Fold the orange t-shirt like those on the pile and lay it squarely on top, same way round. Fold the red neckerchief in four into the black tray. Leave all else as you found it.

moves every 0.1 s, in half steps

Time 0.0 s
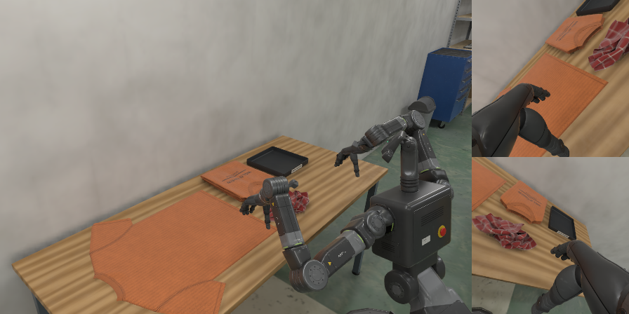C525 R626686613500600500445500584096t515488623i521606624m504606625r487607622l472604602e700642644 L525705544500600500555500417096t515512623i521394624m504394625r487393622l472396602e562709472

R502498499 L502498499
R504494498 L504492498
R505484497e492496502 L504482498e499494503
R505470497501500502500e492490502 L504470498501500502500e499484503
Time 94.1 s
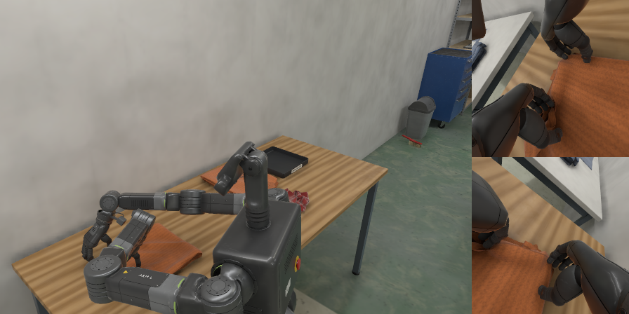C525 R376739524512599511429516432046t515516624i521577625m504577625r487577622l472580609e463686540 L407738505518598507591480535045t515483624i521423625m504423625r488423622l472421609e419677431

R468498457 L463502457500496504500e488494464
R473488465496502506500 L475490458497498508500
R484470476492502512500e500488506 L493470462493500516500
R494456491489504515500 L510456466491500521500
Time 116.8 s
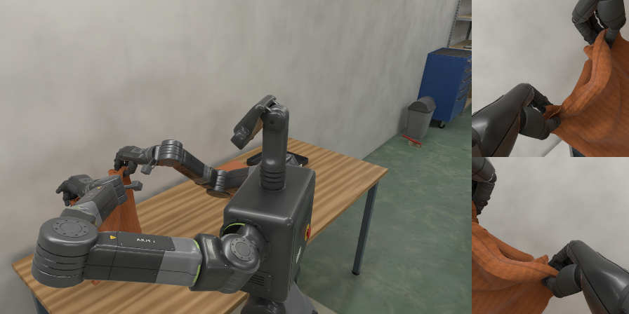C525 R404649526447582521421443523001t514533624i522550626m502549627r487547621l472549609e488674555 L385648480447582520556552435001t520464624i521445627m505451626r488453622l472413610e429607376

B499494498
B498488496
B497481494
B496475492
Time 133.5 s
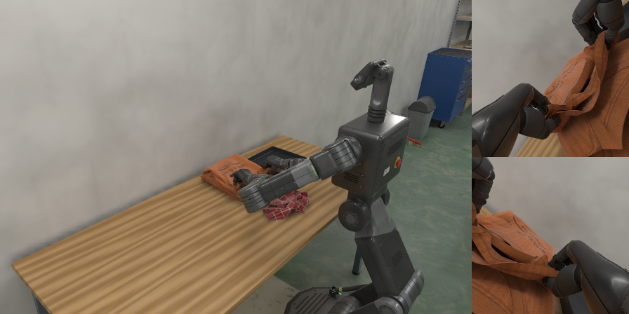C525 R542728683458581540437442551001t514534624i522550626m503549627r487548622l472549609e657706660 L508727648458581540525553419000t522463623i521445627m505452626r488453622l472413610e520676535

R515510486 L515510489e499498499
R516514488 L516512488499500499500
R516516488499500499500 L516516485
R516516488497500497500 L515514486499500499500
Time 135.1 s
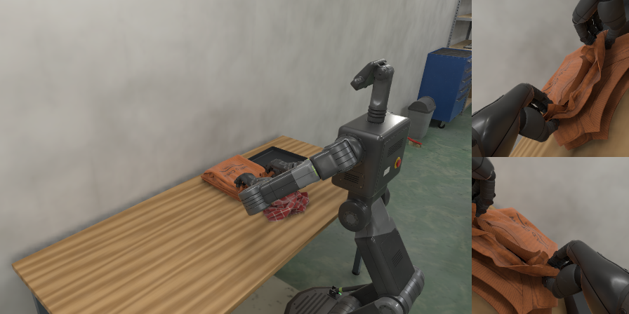C525 R547731679460583538435444552018t515530624i521562626m504564626r486564623l471569610e661708658 L513730643460583538527550418020t516469624i522435626m504434626r486435623l473424612e521676533

R500492500492500491500t500481500i499521498m501516498r501514499 L503494500492500491500t496521501i499483498m500485500r501491499l500500497
R501494501489500488500t500492500i500509499m500508499r501508499l501505499 L503494500489500488500t499508501i499493499m500495499r501496499
R501496499488500487500i500502500m500503500 L500496500488500487500i500498500m500498500r501496499l500500499
R503496500488500487500 L501496499488500487500i500502501
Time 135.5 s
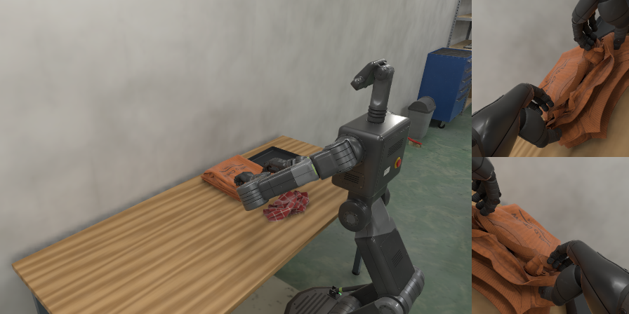C525 R548731679467589532431454556043t515518624i521576625m504575625r487575622l472577609e659706660 L513730643467589532530542414042t514482625i521424625m504425625r487427622l473423609e518673534

R501496499489500488500t500501501i500498501 L501496499488500490500t501500500i500502500
R503496500488500490500t500501500 L503494500488502490500t501500500
R501496499488500490500 L503496500489500488500t501499500e487470515
R503496500489500488500t500501500 L503496500489500488500
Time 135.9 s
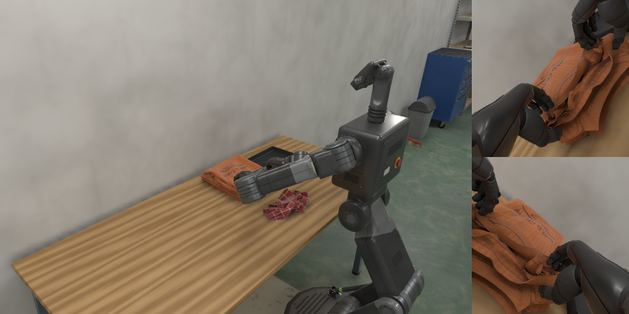C525 R548730679474593525428464560041t515519624i521574626m504575625r487575622l472577609e657705663 L514730643474593524533532411041t515481625i521426625m504425625r487425622l472423609e516668536

R501494499489500488500 L503496500489500488500
R503496497489500488500 L503494500488500487500
R501496499489500488500 L501496499489500488500
L501496499492500494500
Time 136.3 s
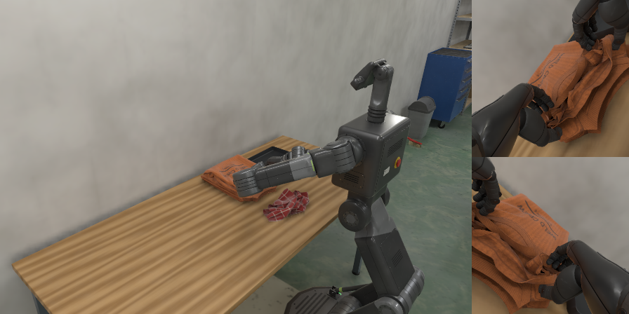C525 R548730678482597518425475562040t515519625i521574626m504575625r487575622l472577609e653703664 L514730643482597517536523409041t515481625i521426625m504425625r487425622l472423609e514663539

R503496500497500497500
L503496500
hold
R501498499
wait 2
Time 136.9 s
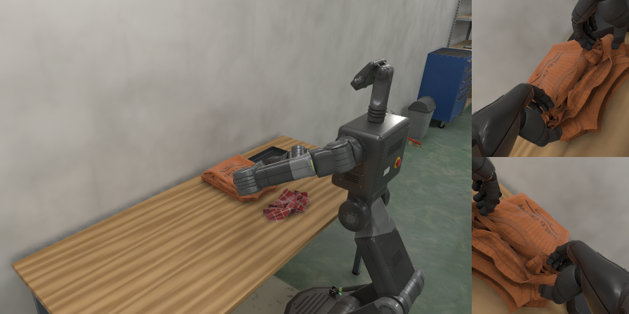C525 R548730678483597517425476562040t515519625i521574626m504575625r487575622l472577609e653703664 L514730643482597516536522409041t515481625i521426625m504425625r487425622l472423609e514662540

R500500500 L501500499
hold
R501498499
R501498499
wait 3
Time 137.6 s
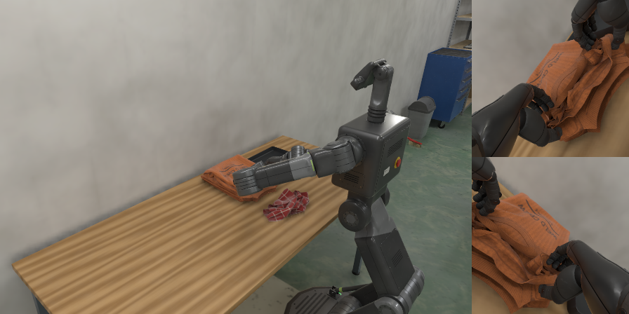C525 R548730678483597517425476562040t515519625i521574626m504575625r487575622l472577609e653703664 L514730643482597516536522409041t515481625i521426625m504425625r487425622l472423609e514662540

R500494500499496501500t500495500i500506500m500505500r500505500l500505500 L503494500502500496500t500505500i500495500m500495500r500495500l500495500
R500490500497492500500t500489500i500511500m500511500r500511500l500511500e502490517 L501490501503502492500t500510500i500489500m500490500r500489500l500490500
R499486501497490500500t500486500i500514500m500514500r500514500l501511500 L501486501502502490500t500514500i500486500m500486500r500486500l500486499
R497488500497490500500 L503488503502500490500
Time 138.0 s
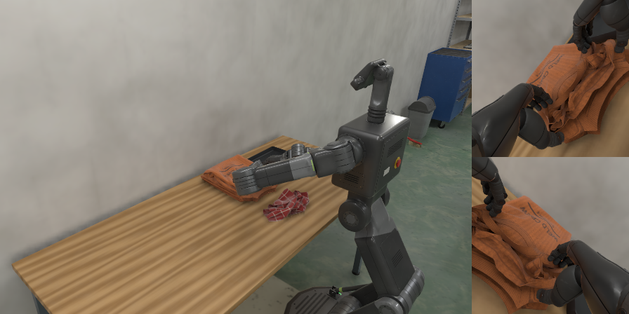C525 R548729678482597515422477558063t515508625i521586626m504586625r487587622l472589609e653702667 L514729643487598518536521409063t515492625i521414625m504414626r487413622l472410609e513661539

R497488500497490500500 L503488503503500492500t500506499
R499488501497490500500 L503488503503500492500
R496490501496488498500l500501500 L503490503499502493500
R496494501496488496500 L501494504496500496500
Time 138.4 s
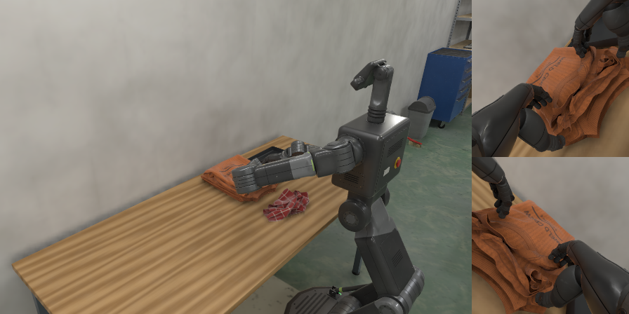C525 R546727678482598511418479553069t515504625i521589626m504589625r487590622l473590609e653700669 L514727644493598518537520409070t515495624i521411625m504410625r487411622l472408608e513659539

R493496501496488493500l499502500 L503498506494500497500
R493496501496488493500 L503496506494500497500
R493496501496488493500l500501500 L503496506493500498500
R496496501496490493500 L503496506493500498500
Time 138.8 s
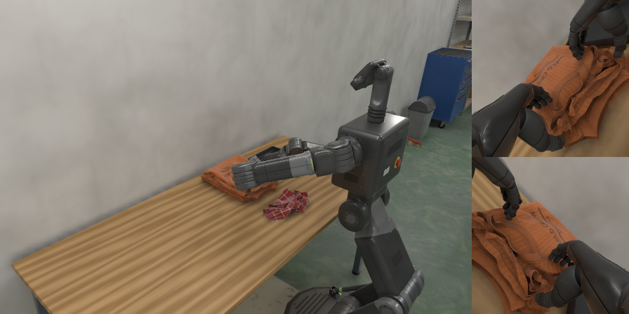C525 R545727678486599507413485546070t515504625i521589626m504589625r487590622l472591609e651697672 L515727645495599514537515408070t515495624i521411625m504410625r487411622l472408608e512657542

R497500500493494490500 L503500506489500497500
R499502499492498485500 L501502504486500494500
R499506499489500483500 L501504501482500492500
R501506499491500484500 L501504499482500492500e499474531
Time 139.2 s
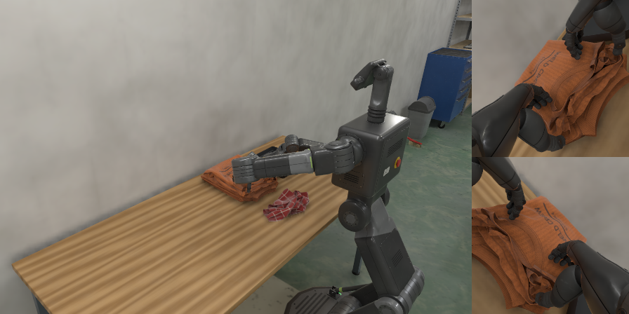C525 R545728678497600501411497546070t515504625i521589626m504589625r487590622l473591608e646695673 L515728645499600504538504407070t515496624i521411625m504410625r487411622l472408608e512654547

R510502491495500488500 L513502491
R522500480 L522500480
R531500474 L529500473
R531500474 L528498472
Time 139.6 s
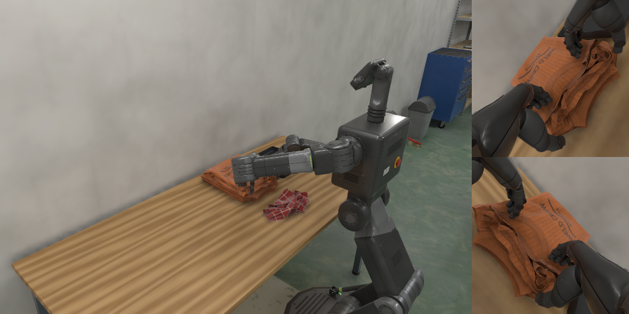C525 R549729674500600500411500545070t515504625i521589626m504589625r487590622l473591608e647695673 L519728641500600501538501407070t515495624i521411625m504410625r487411622l472408608e512653546

R528500474 L528500474
R527502476 L528502474
R529504476 L528504474
R531502474 L529502473
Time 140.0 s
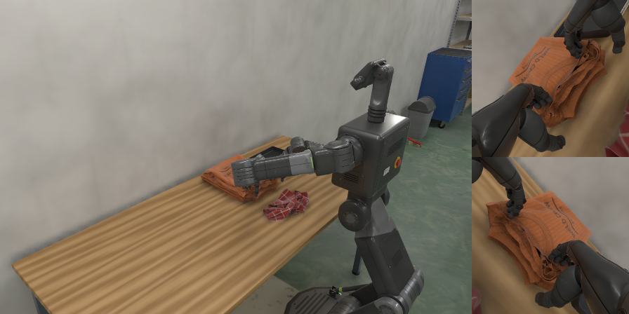C525 R554729670500600500411500546070t515504625i521589626m504589625r487590622l473591608e652697672 L524729636500600501538501407070t515495624i521411625m504410625r487411622l472408608e512654542

R532502470e525506501 L531504469e499500484
R532502470 L531502469e499500484
R534504472 L530502470
R532502473 L530500470
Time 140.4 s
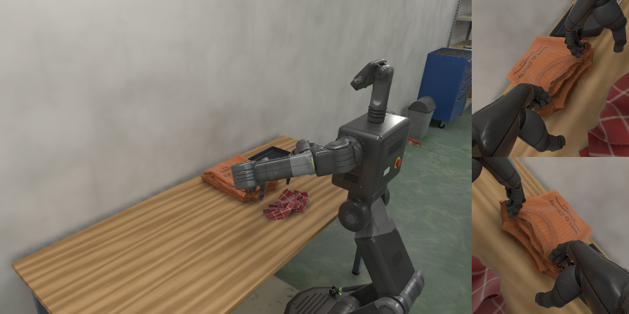C525 R561730664500600500411500546070t515504625i521589626m504590625r487590622l473591608e657699672 L530730630500600501538501407070t515496624i521411625m504410625r487411622l472408608e512655538

R532484482 L525484471
R534468490 L518468470
R537456496 L513456469
R537456496 L513456469
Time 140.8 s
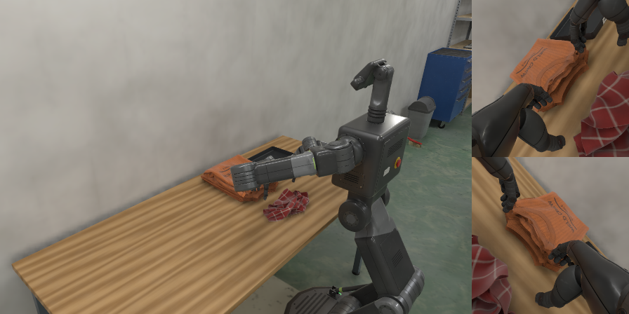C525 R567724662500600500411500546070t515504625i521589626m504589625r487590622l473591608e662698673 L533724624500600501538501407070t515496624i521411625m504410625r487411622l472408608e512653532

R537456496 L513456469
R534458496 L513458469497500500500
R523472498 L508472482
L505488493
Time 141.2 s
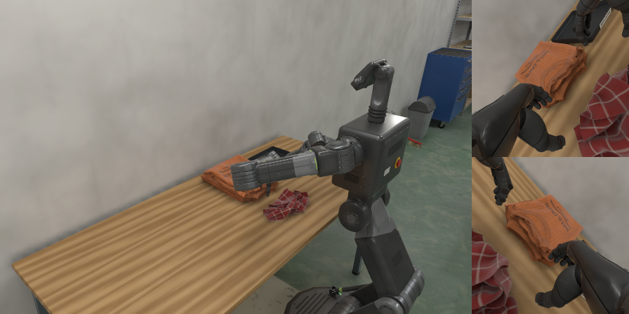C525 R573717661500600500411500546070t515504625i521589626m504589625r487590622l473591608e665696675 L535717619500600500538500407070t515496624i521411625m504410625r487411622l472408608e511649527

hold
hold
hold
B499500500
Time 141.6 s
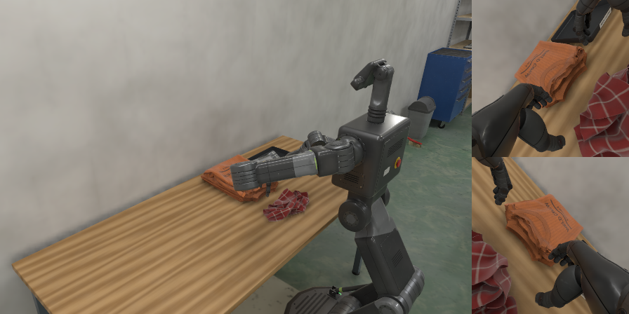C525 R573718661500600500411500545070t515504625i521589626m504589625r487590622l473591608e665696675 L535718619500600500538500407070t515496624i521411625m504410625r487411622l472408608e511649527

B493499500
B481497500
B467495501
B456494501
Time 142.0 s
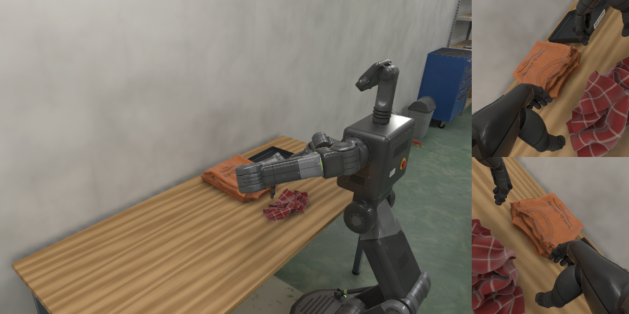C525 R580718656500600500411501545070t515504625i521589626m504589625r487590622l473591608e671696671 L542718614501600500538499407070t515496624i521411625m504410625r487411622l472408608e517649523

B447492501
L504496499 B441491500
B439491501
B441492501
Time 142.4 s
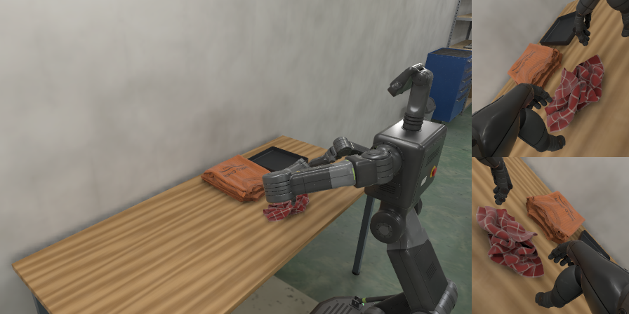C525 R601717642500600500411500545070t515504625i521589626m504589625r487590622l473591608e690696658 L564717600500600500538500408070t515496624i521411625m504410625r487411622l472408608e537649510

B445492501
B454493500
B465495501
B478497501
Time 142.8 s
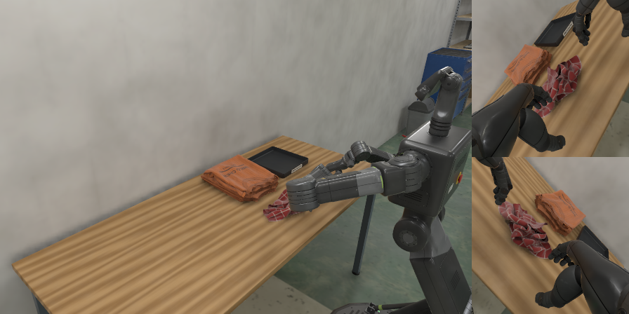C525 R617717631500600500411500545070t515504625i521589626m504589625r487590622l473591608e707696647 L580717589500600500538500408070t515496624i521411625m504410625r487411622l472408608e554649498

hold
hold
hold
hold
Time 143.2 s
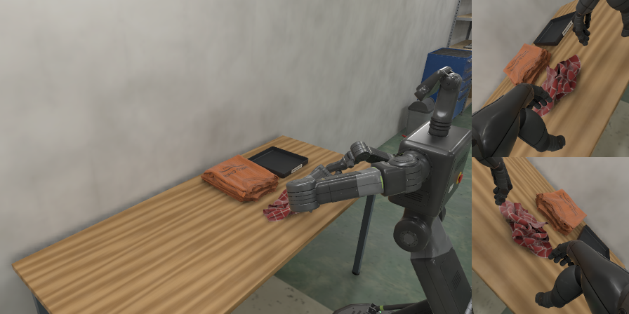C525 R616718632500600500411500545070t515504625i521589626m504589625r487590622l473591608e708696646 L579718590501600500538499408070t515496624i521411625m504410625r487411622l472408608e556649497

hold
hold
hold
hold
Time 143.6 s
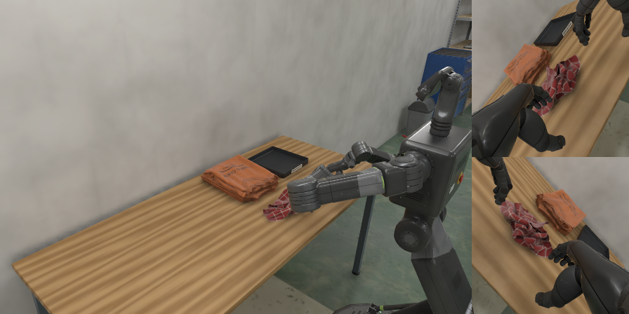C525 R617717631500600500411500545070t515504625i521589626m504589625r487590622l473591608e708696646 L580717589500600500538500408070t515496624i521411625m504410625r487411622l472408608e556649497

hold
R504498510500502500500t500503500i500498500m500497500r500497500l500495501 L497496506500494500500t500495500i500504500m500503500r500502499l500506501
R510494520500506500500t500508500i500492500m500491500r500491500l500490501 L495490512500486500500t500489500i500509500m500509500r500508499l500511501
R518492535500510500500t500511500i500489500m500488500r500488500l500487500 L492486521500476500500t500486500i500512500m500512500r500511500l500514501
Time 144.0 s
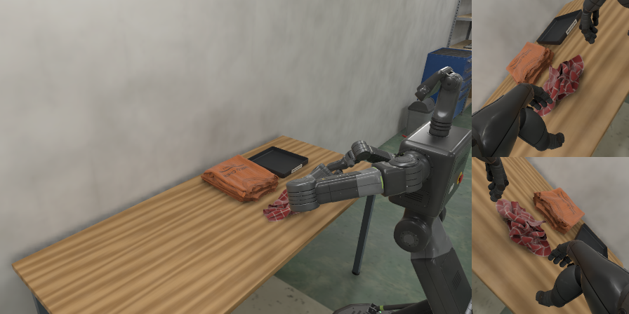C525 R618717634500600500412500547060t515509625i521584626m504584625r487584622l473584610e709696646 L578716591501600500544500410058t515489624i521417625m504416626r487415621l472417609e556650498

R520492544500514500500t500511500i500489500m500488500r500488500l500489500 L489484526500470500500t500488500i500512500m500512500r500512500l500512500
R522492551500514500500t500510500i500490500m500495500r500495500l500497500 L487486531500466500500t500490500i500512500m500512500r500512500l500509500
R520492552500516500500t500503500i500494500m500495500r500495500l500497500 L487486533499464501500t500498500i500502500m500501500r500506500l500503500
R519492553500516500500t500503500 L488488535500462503500t501485497i500508498m500504498r500505500l500502500
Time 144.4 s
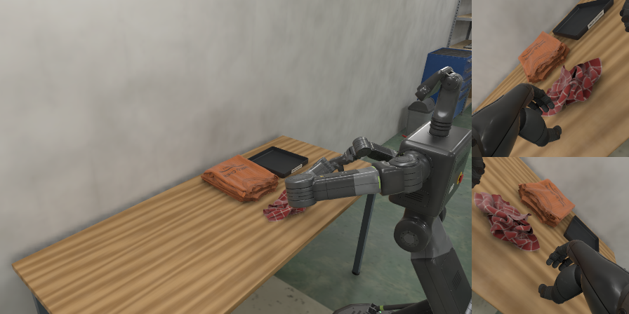C525 R622716644500600500417500556040t515519625i521573626m504575625r487575622l473576609e714694648 L576714597501600500564499423037t515479624i521428625m504426626r487428622l472427609e556651507

R517494552500516500500t500502499i500498499m500499500 L490490536501462501500t500499500i500502500m500504500l500501500e504506561
R517496549500516500500t500510498i500494499m500498500 L491492535500462500500i500501500m500501500
R516496548500516500500t500502500i500499500m500499500 L491492535500462500500t500490498i500506499m500504500
R513496547500516500500t500507499i500497500m500497500 L491496535500462503500t500501501i500500501m500501500
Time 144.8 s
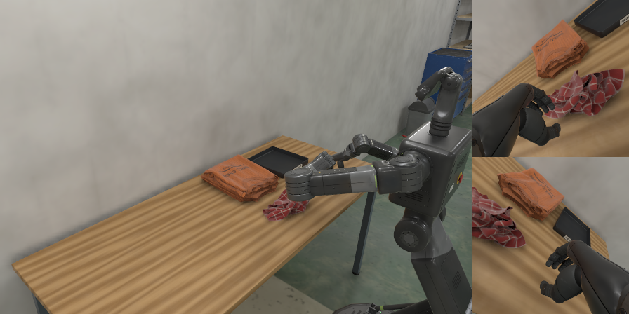C525 R625715655500600499424501565032t515524624i521570625m504573625r487573622l473575609e717692650 L573713605501600500582499443024t515470623i521433624m504430625r487430621l472428609e557653519

R512496549500516500500t500496501i500503500m500499500 L491498535500464503500t500494499i500503500m500503500
R510498547501516501500 L494500535501464504500t500507502i500497501m500500501
R510498547503516500500m500501500 L495502537501464504500
R509500543501516499500 L497506538500464506500e526510568
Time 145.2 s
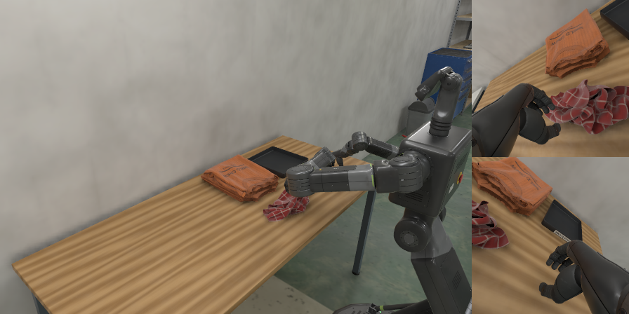C525 R627715665500600500432500573035t515521624i521572625m504572625r487573622l473575609e719691651 L572713612498600500594502466029t515475625i521431625m504430626r487430621l472428609e560656531

R508500544500518500500 L497508538500462506500e529510568
R506500543500518500500 L500510538501462504500e533514567
R506502543500516500500 L501512540501462504500e538518566
R505500541501516501500 L501514540503464506500e542516564
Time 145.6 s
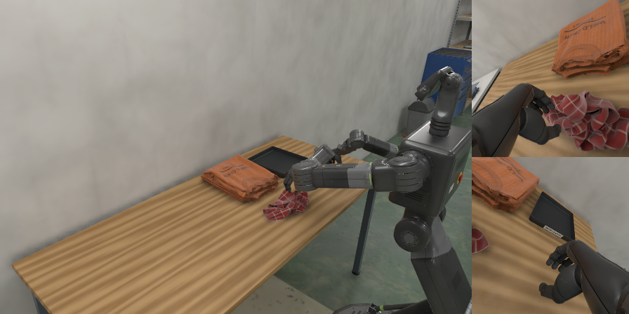C525 R628716674500600499441501581036t515521624i521572625m504572625r487573622l473575609e718690652 L571716621495600499600505492030t515476625i521431625m504430626r487430621l472428609e567659545

R505502541501516501500 L502518538501464507500
R504504540501516499500 L502518538501466504500
R501504537501514499500 L504518537501468504500
R499502528500512500500 L503514530501472504500
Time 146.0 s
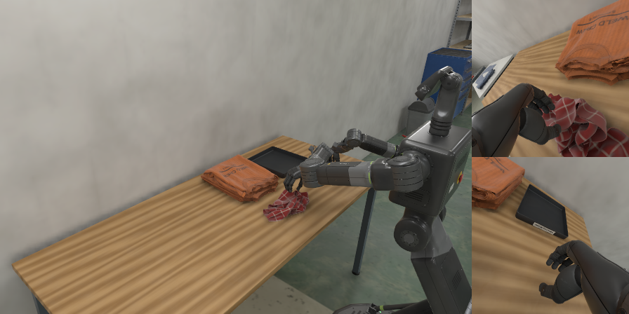C525 R628717682500600500450500587036t515521624i521572625m504572625r487573622l473575609e717689652 L572720629492600498598508516030t515476625i521431625m504430626r487430621l472428609e576662557

R498500518501510501500 L503512521501480504500
R500500508 L502506509501490501500
hold
hold
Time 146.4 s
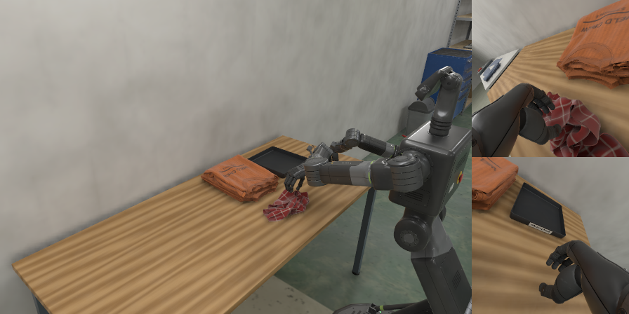C525 R628718684500600500453500588036t515521624i521572625m504572625r487573622l473575609e716689652 L572721631492600498597509522030t515476625i521431625m504430626r487430621l472428609e581663562

hold
hold
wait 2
L499498496
hold
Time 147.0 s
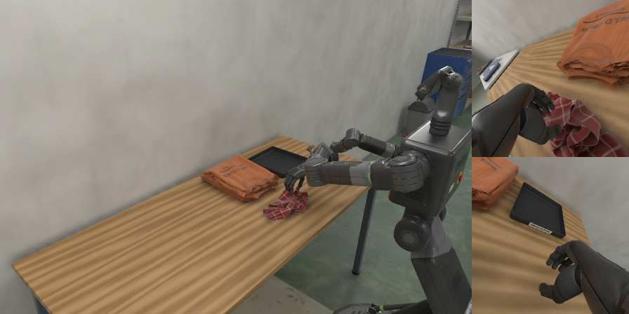C525 R628718684500600500453500588036t515521624i521572625m504572625r487573622l473575609e716689652 L572721631491600498597509522030t515476625i521431625m504430626r487430621l472428609e581663562

hold
hold
L501504499
L504514499
L504526499
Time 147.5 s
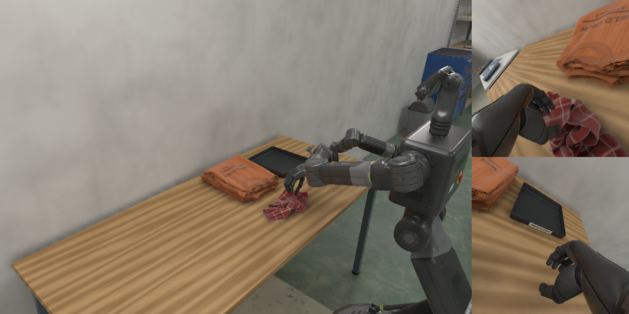C525 R628718684500600500453500588036t515521624i521572625m504572625r487573622l473575609e716689652 L572723631492600498597509522030t515476625i521431625m504430626r487430621l472428609e582664562

L506534500500498500500
L504538499
L503538497
L500530497
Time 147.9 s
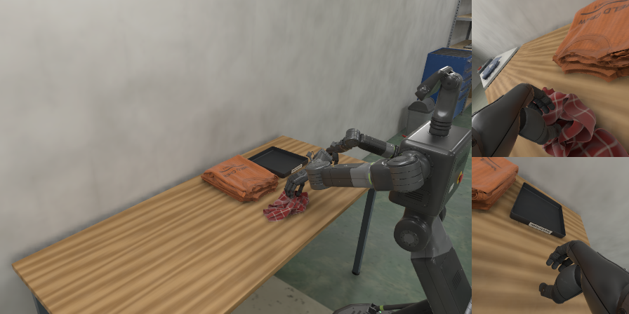C525 R628718684500600500453500588036t515521624i521572625m504572625r487573622l473575609e716689652 L573730631492600498597509523030t515476625i521431625m504430626r487430621l472428609e585668562

L500520497
L500510497
hold
hold
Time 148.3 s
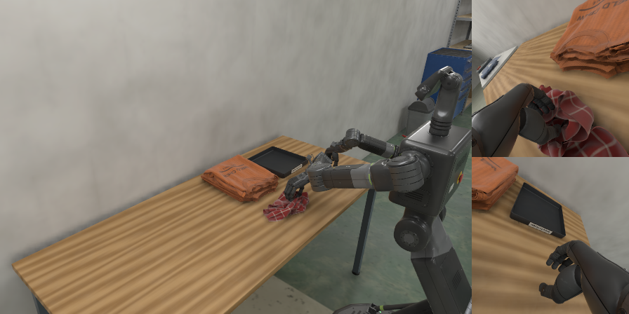C525 R628718684500600500453500588036t515521624i521572625m504572625r487573622l473575609e716689652 L573734631492600498597509523030t515476625i521431625m504430626r487430621l472428609e586669562

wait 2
Lt500493500i500505500m500506500r500505500l500505500
L499498499
Li500505500m500506500r500505500l500505500
L499498499t500494500i500506500m500507500r500505500l500506500
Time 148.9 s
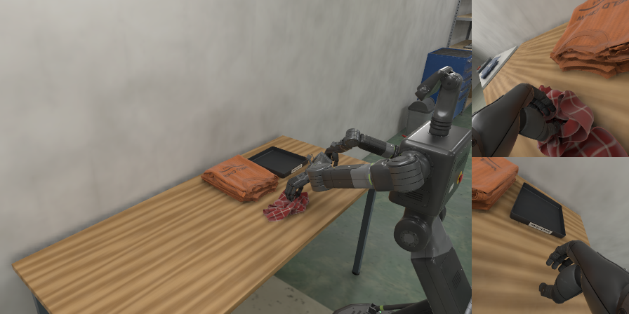C525 R628718684500600500453500588036t515521624i521572625m504572625r487573622l473575609e716689652 L573734631492600498597509523018t515469625i521436626m504437626r487435622l472433609e586669563

Lt500495500i500505500r500505500l500506500
Lt500494500i500506500m500507500r500505500l500506500
Lt499494499i500506499m500507499r500505500l501506500
L497498497t499494499i500506499m500507499r500505500l501506500
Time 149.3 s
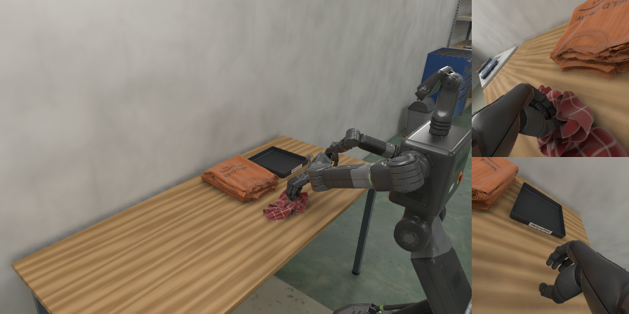C525 R628718684500600500453500588036t515521624i521572625m504572625r487573622l473575609e716689652 L572734631492600498597509523003t515462625i521444625m504445626r487441622l472441610e586669563

L497498497501502501500t500495500i500505500m500507499r500505500l500506500
Lt500496500i500504500m500506500r500505500l500506500
Lt500495500i500505500m500506500r500505500l500506500
Lt500492499i500506499r500505500l500506500
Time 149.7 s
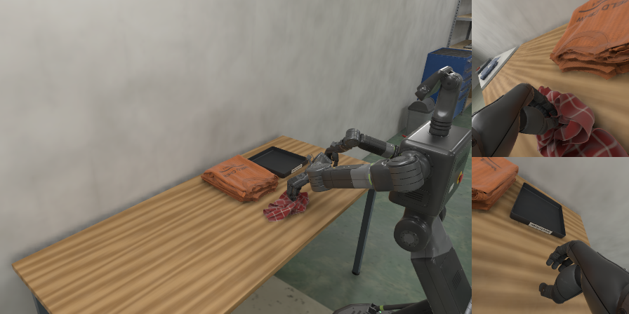C525 R628718684500600500453500588036t515521624i521572625m504572625r487573622l473575609e716689652 L572734631491600498597509522000t515462626i521446626m503450627r487448622l472448610e585669562

Lt500497499i500507499r500505500
Lt501488496m501506497r500505500
Lt503473489i499515494m502510495
Lt505460479i498520490m502512492
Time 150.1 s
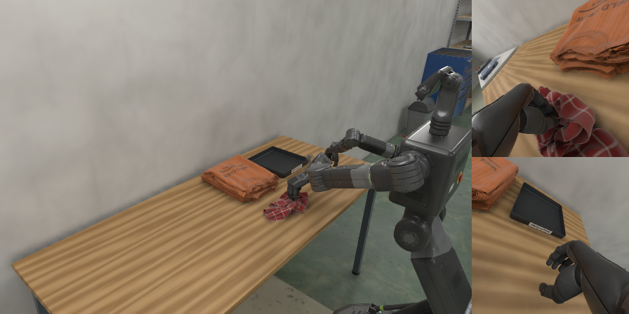C525 R628718684500600500453500588036t515521624i521572625m504572625r487573622l473575609e716689652 L572734631491600498597509522000t515461626i522449626m504451627r487453622l472451610e585669562

Lt505456476i497522489m502513492
hold
hold
hold
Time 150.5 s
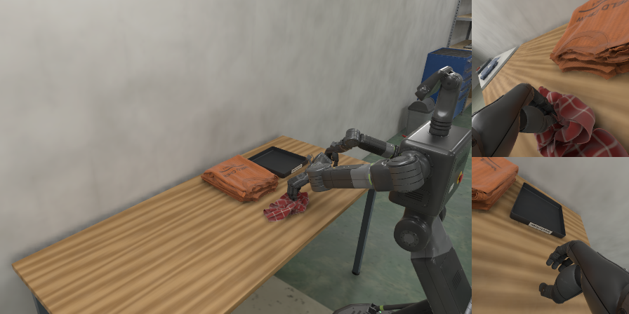C525 R628718684500600500453500588036t515521624i521572625m504572625r487573622l473575609e716689652 L572734631491600498597509522000t514456624i521447626m503453625r487453622l472451610e585670562

Lt506461478
hold
L500498497t506462478
hold
hold
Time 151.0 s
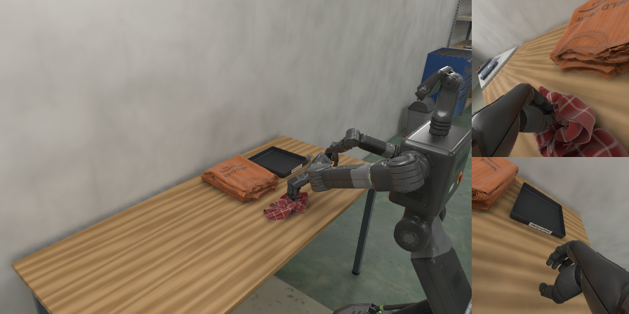C525 R628718684500600500453500588036t515521624i521572625m504572625r487573622l473575609e716689652 L572734631491600498597509522000t514456624i521447626m503452626r487453622l472451610e585670562

L497484494501506499500e485486498
L493470493500512497500
L488454489499520499500
L487448485499526499500
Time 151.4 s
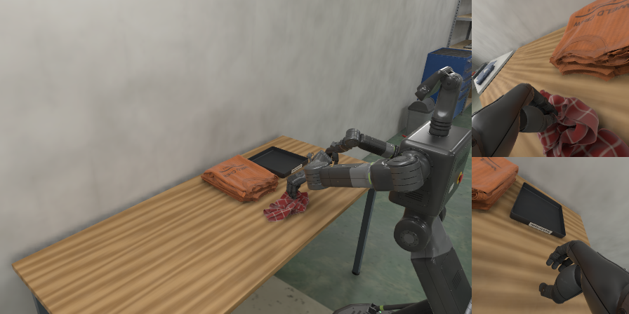C525 R628718684500600500453500588036t515521624i521572625m504572625r487573622l473575609e716689652 L571729630492600499599508515000t514456624i521447626m503452626r487453622l472451610e581666560

L483446481501532499500
L481450476500536497500
L479456473499536496500
L476462473499538496500
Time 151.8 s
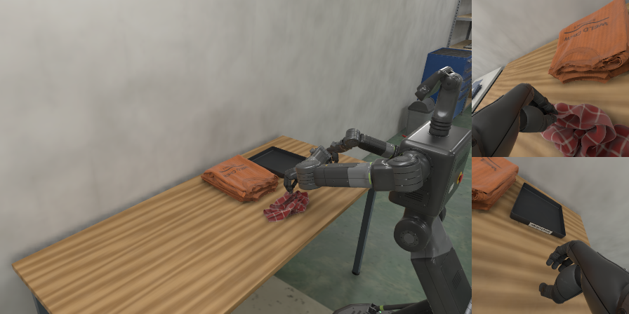C525 R628718684500600500453500588036t515521624i521572625m504572625r487573622l473575609e716689652 L567719627493600500599507491000t514455624i521447626m503452626r487453622l472451610e570660550

L475470472499538496500e455470438
L476476470499538496500e459470437
L477480469500538494500
L478484466500538494500
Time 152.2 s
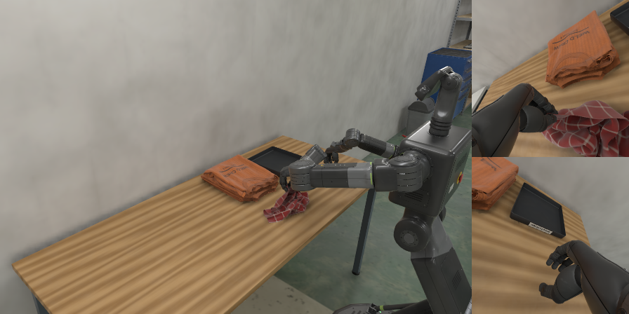C525 R628718684500600500453500588036t515521624i521572625m504572625r487573622l473575609e716689652 L563714621496600501594504465000t514455624i521447626m503452626r487453622l472451610e562655537

L478486466497538494500
L480490469497534494500
L484492477499528496500
L488494481500520497500
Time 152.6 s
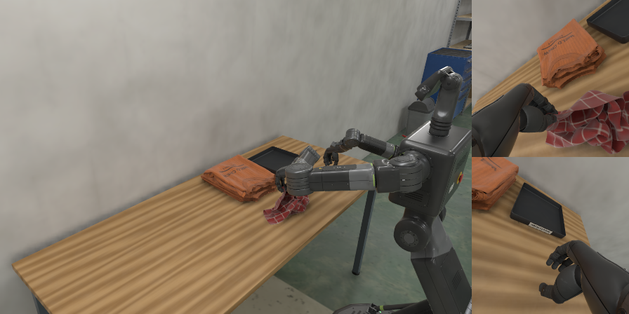C525 R628718684500600500453500588036t515521624i521572625m504572625r487573622l473575609e716689652 L559713615500600500583500444000t514455624i521447626m503452626r487453622l472451610e558652526

L495496488500512497500
hold
L500498497500500500500
hold
